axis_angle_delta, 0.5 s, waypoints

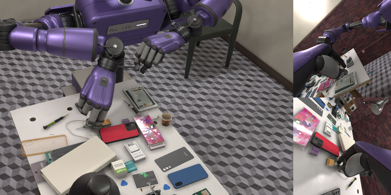R 741 -433 36, -16 -30 -94, 87 -48 0, 0, tips 27 73 217, 45 103 223, 11 91 215, -18 74 101, -38 72 91. L 584 -106 124, 4 -50 -87, -7 87 -50, 0, tips 29 -68 219, 37 -101 220, 11 -78 116, -17 -73 103, -38 -71 93. Camera 1810 -852 1126, -65 42 -64, 48 87 8

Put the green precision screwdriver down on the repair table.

right position: 0.0 0.0 0.0; rotation: 0.65 0.64 0.40 0.2; gripper: 1.1; thumb: 0.0 -0.7 0.0; index: -0.1 0.8 0.0; middle: 0.0 0.8 0.1; ring: 0.1 -0.1 0.1; little: -0.1 0.0 0.1
left position: 0.0 0.0 0.0; thumb: 0.0 0.0 0.0; index: 0.0 -0.1 0.0; middle: 0.0 0.0 0.0; ring: 0.1 0.0 -0.1; little: 0.1 0.0 0.0
